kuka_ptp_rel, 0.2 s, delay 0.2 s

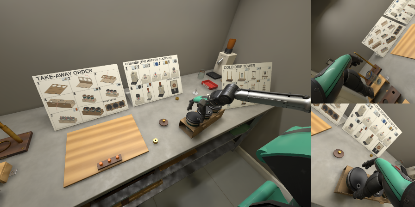R joints 78 98 -94 113 66 -36 29, 430 -451 122, 0 -1 -100, 100 -4 0, 86, tips 15 -3 125, 24 98 127, 6 98 125, -10 40 65, -21 39 59. L joints -22 39 44 130 69 -57 -25, 422 403 245, 47 3 -88, -83 35 -43, 96, tips 15 10 124, 21 -104 125, 4 -104 125, -12 -105 122, -28 -102 104. Torso joints 289. Base. Head -26 36. Camera 113 -39 574, 68 -36 -64, -44 -90 4

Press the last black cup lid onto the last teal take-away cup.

R: PTP_REL {A1 -0.01, A2 0.04, A3 0.01, A4 0.05, A5 -0.01, A6 0.00, A7 0.01}
R: GRIP(51.8)
R: SET_thumb({thumb_x 0.1, thumb_y 7.8, thumb_z -0.1})
R: SET_index({index_x -0.1, index_y -10.7, index_z 0.2})
R: SET_middle({middle_x 0.0, middle_y -7.4, middle_z 0.0})
L: PTP_REL {A1 -0.03, A2 -0.03, A3 0.05, A4 0.03, A5 0.03, A6 -0.01, A7 -0.03}
